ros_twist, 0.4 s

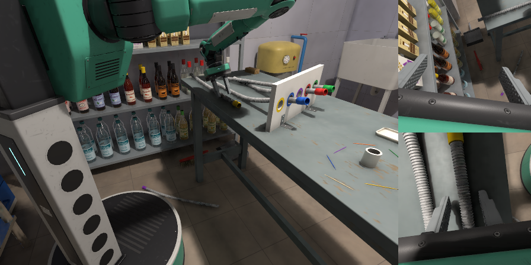R 510 -307 829, -21 -42 -88, -76 63 -12, 43. L 560 345 1221, 58 -45 -68, -81 -43 -40, 110. Camera -357 -623 1148, 77 40 -50, 44 -90 -3

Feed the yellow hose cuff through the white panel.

right_twist: {linear: {x: -0.008, y: -0.013, z: -0.027}, angular: {x: 0.00, y: 0.00, z: 0.00}}
right_gripper: {position: 0.043}
left_twist: {linear: {x: -0.001, y: 0.000, z: 0.000}, angular: {x: 0.00, y: 0.00, z: 0.00}}
left_gripper: {position: 0.110}
